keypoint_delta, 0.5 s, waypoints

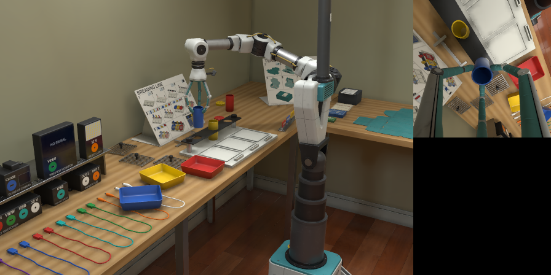R -37 738 2310, 0 100 -2, -9 -2 -100, 44, tips 0 -28 199, 24 14 199, -25 14 199. Base. Camera 1794, 0 35 93, 100 0 0

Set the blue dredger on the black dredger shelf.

R491534487496501485499501515t500508498i487493496m513493497 B500500500
